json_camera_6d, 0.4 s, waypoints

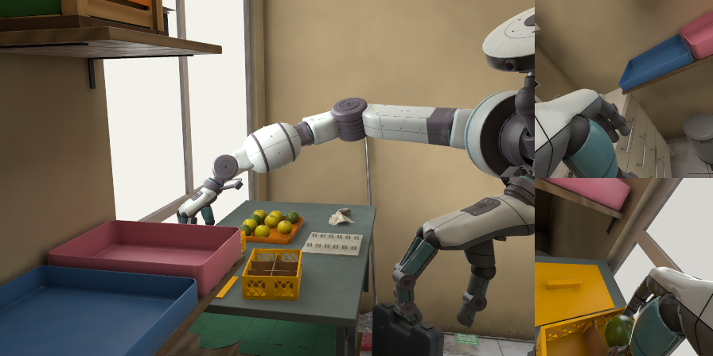R -226 200 1558, 0 98 17, -87 8 -49, 29, tips 23 24 153, 22 91 155, 9 55 78. L 226 172 659, -18 97 15, 97 15 21, 59, tips 21 -18 154, 34 -97 155, 9 -98 155. Base. Camera 574, -2 -98 -19
{"right": {"position": [-0.226, 0.200, 1.558], "rotation": [0.495, 0.152, -0.856, -0.869, 0.083, -0.487], "gripper": 0.029, "thumb": [0.023, 0.024, 0.153], "index": [0.022, 0.091, 0.155], "middle": [0.009, 0.055, 0.078]}, "left": {"position": [0.226, 0.172, 0.659], "rotation": [-0.184, -0.181, 0.966, 0.966, 0.150, 0.212], "gripper": 0.059, "thumb": [0.021, -0.018, 0.154], "index": [0.034, -0.097, 0.155], "middle": [0.009, -0.098, 0.155]}, "base": [0.000, 0.000, 0.000]}

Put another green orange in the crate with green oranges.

{"right": {"position": [-0.226, 0.203, 1.558], "rotation": [0.494, 0.150, -0.856, -0.869, 0.088, -0.486], "gripper": 0.014, "thumb": [0.023, 0.033, 0.152], "index": [0.023, 0.083, 0.154], "middle": [0.009, 0.056, 0.078]}, "left": {"position": [0.226, 0.172, 0.659], "rotation": [-0.184, -0.181, 0.966, 0.966, 0.151, 0.212], "gripper": 0.060, "thumb": [0.021, -0.018, 0.154], "index": [0.034, -0.098, 0.155], "middle": [0.009, -0.098, 0.155]}, "base": [0.000, 0.000, 0.000]}
